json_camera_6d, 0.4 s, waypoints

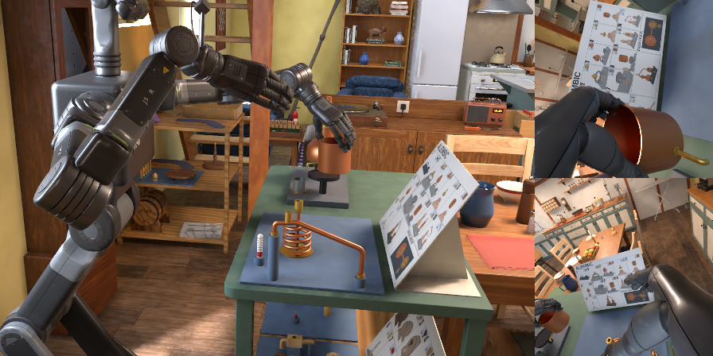R -13 -177 1123, 25 26 93, 95 14 -29, 96, tips 15 -12 123, 21 106 124, 4 106 125, -13 107 122, -28 104 102. L 191 -99 1608, 28 84 47, -60 -23 77, 92, tips 14 7 124, 21 -101 126, 4 -98 126, -12 -97 122, -28 -96 107. Base. Camera 609, 3 -95 -30
{"right": {"position": [-0.013, -0.177, 1.123], "rotation": [0.205, -0.956, 0.212, 0.946, 0.137, -0.294], "gripper": 0.096, "thumb": [0.015, -0.012, 0.123], "index": [0.021, 0.106, 0.124], "middle": [0.004, 0.106, 0.125], "ring": [-0.013, 0.107, 0.122], "little": [-0.028, 0.104, 0.102]}, "left": {"position": [0.191, -0.099, 1.608], "rotation": [-0.750, 0.496, -0.438, -0.599, -0.228, 0.768], "gripper": 0.092, "thumb": [0.014, 0.007, 0.124], "index": [0.021, -0.101, 0.126], "middle": [0.004, -0.098, 0.126], "ring": [-0.012, -0.097, 0.122], "little": [-0.028, -0.096, 0.107]}, "base": [0.000, 0.000, 0.000]}

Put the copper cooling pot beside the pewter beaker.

{"right": {"position": [-0.013, -0.178, 1.124], "rotation": [0.204, -0.956, 0.212, 0.946, 0.136, -0.295], "gripper": 0.096, "thumb": [0.015, -0.012, 0.123], "index": [0.021, 0.106, 0.124], "middle": [0.004, 0.106, 0.125], "ring": [-0.013, 0.107, 0.122], "little": [-0.028, 0.104, 0.102]}, "left": {"position": [0.188, -0.113, 1.733], "rotation": [-0.707, 0.515, -0.485, -0.658, -0.226, 0.718], "gripper": 0.077, "thumb": [0.014, -0.021, 0.128], "index": [0.020, -0.086, 0.129], "middle": [0.004, -0.084, 0.125], "ring": [-0.013, -0.096, 0.123], "little": [-0.028, -0.097, 0.106]}, "base": [0.000, 0.000, 0.000]}
